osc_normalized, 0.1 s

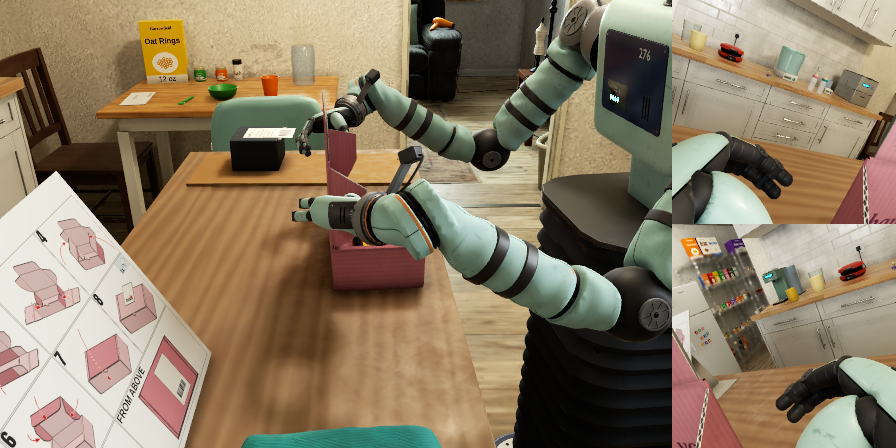R 570 -139 1015, 0 93 -38, 100 0 0, 54, tips 12 6 104, 17 73 106, 4 72 105. L 574 141 1016, -3 -92 -38, -100 4 0, 53, tips 13 -7 104, 18 -72 105, 3 -72 105. Base. Camera 608 932 1363, -5 -90 -42, -100 6 -2

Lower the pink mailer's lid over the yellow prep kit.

[-0.012, 0.032, 0.002, 0.014, -0.002, -0.001, -0.23, 0.000, 0.000, 0.000, 0.000, 0.000, 0.000, 0.000, 0.000, 0.000, -0.025, -0.037, 0.000, -0.014, 0.002, 0.006, -0.21, 0.000, 0.000, 0.000, 0.000, 0.000, 0.000, 0.000, 0.000, 0.000, 0.000, 0.000, 0.000]
